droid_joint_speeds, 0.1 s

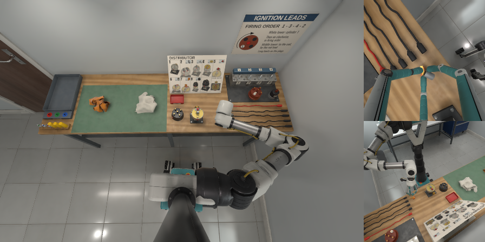R joints 57 58 -82 128 52 -95 -45, 461 -282 869, 12 -24 -96, -42 87 -26, 13, tips 0 -10 198, 13 6 199, -13 5 199. Torso joints 422. Base. Camera 40 -7 1922, 36 3 -93, 6 -100 -1

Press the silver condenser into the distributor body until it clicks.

[-0.08, -0.25, -0.81, 0.21, -1.46, -0.19, -0.38, 1.00, 0.000, 0.000, 0.000, 0.000, 0.000, 0.000, 0.000, 0.000, 0.000, 0.003, 0.000, 0.000, 0.00]
